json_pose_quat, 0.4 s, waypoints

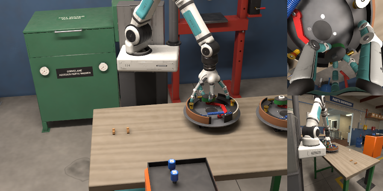R 310 377 95, 0 1 -100, -98 -21 0, 46, tips 0 -31 146, 90 -29 144, 18 25 146, -18 26 146, -89 -29 145. Base. Camera 1966 267 1006, -87 -11 -48, -11 99 -4
{"arm": {"position": [0.310, 0.377, 0.095], "rotation": [0.005, -0.777, 0.630, 0.004], "gripper": 0.046, "thumb": [0.000, -0.031, 0.146], "index": [0.090, -0.029, 0.144], "middle": [0.018, 0.025, 0.146], "ring": [-0.018, 0.026, 0.146], "little": [-0.089, -0.029, 0.145]}, "base": [0.000, 0.000, 0.000]}

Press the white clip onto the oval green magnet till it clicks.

{"arm": {"position": [0.310, 0.376, 0.110], "rotation": [0.002, -0.777, 0.630, 0.005], "gripper": 0.052, "thumb": [0.000, -0.035, 0.146], "index": [0.099, -0.032, 0.139], "middle": [0.020, 0.028, 0.146], "ring": [-0.020, 0.027, 0.146], "little": [-0.100, -0.033, 0.139]}}
